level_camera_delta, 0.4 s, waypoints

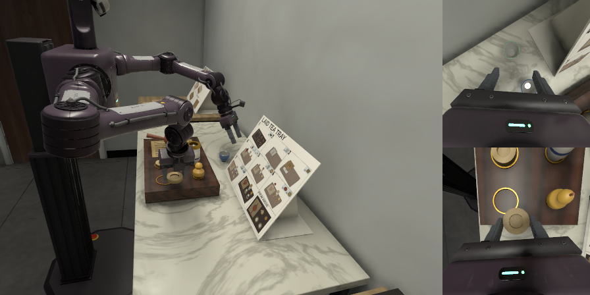R -131 488 785, -13 93 35, 94 0 34, 57. L 105 484 1143, 43 89 -17, -36 0 -93, 73. Base. Camera 596, 3 43 90, 100 -7 0

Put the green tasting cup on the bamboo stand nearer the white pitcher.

R474503527501479500490 L554535493501487499500 B500500500
